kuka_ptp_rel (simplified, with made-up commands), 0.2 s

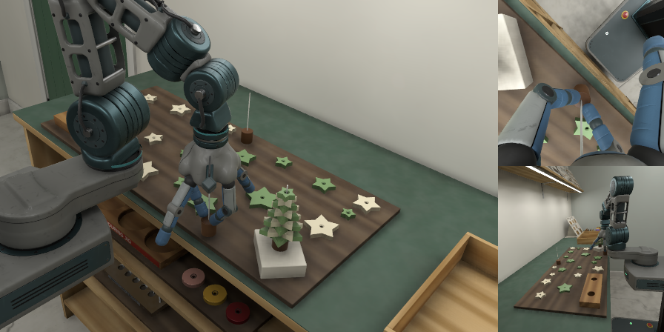R joints 3 67 -17 146 0 51 -159, 298 -201 64, 0 0 -100, 0 100 0, 11, tips 0 -14 156, 111 0 148, 0 15 156, -111 0 148. Torso joints 564. Base. Camera -202 -710 639, 64 54 -54, 67 -74 6

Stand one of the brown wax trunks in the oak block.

PTP_REL {A1 -9.12, A2 7.58, A3 -1.67, A4 -0.78, A5 0.02, A6 2.44, A7 1.53}
GRIP(0.0)
SET_thumb({thumb_x 0.0, thumb_y 2.0, thumb_z -1.1})
SET_index({index_x -4.3, index_y 0.0, index_z 2.7})
SET_middle({middle_x 0.0, middle_y -3.0, middle_z -1.9})
SET_ring({ring_x 4.3, ring_y 0.0, ring_z 2.7})
